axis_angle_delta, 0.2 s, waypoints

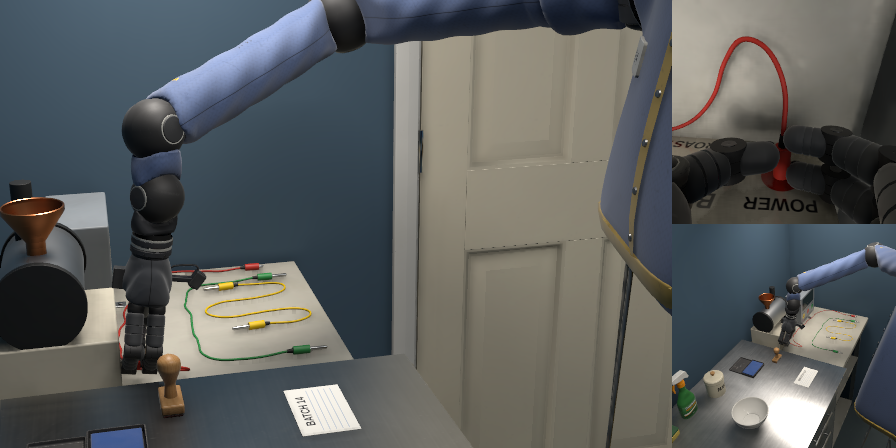R 817 -241 50, 17 5 -98, -26 96 0, 4, tips 0 -15 160, 15 9 161, -15 13 162. Base. Camera 486 1128 710, 2 -95 -31, -100 -2 -1

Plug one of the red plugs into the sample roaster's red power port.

position: 0.0 0.0 0.0; rotation: 0.30 0.94 -0.19 0.1; gripper: 0.0; thumb: 0.0 0.2 -0.3; index: 0.0 0.4 -0.3; middle: 0.0 0.0 -0.4
